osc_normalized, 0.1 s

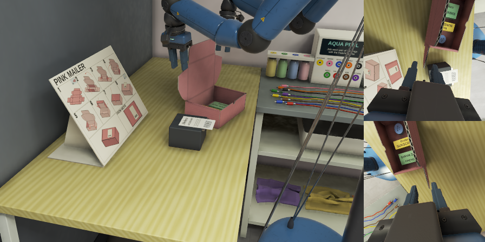R 574 -211 230, -3 18 -98, 100 -8 -4, 34. L 590 103 228, -4 -18 -98, -100 2 4, 34. Base. Camera -100 1185 617, 48 -77 -43, -84 -54 3

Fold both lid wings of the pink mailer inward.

[0.008, 0.003, -0.002, -0.008, -0.001, 0.009, 0.28, 0.000, 0.000, 0.000, 0.000, 0.000, 0.000, 0.29, 0.000, 0.000, 0.000]
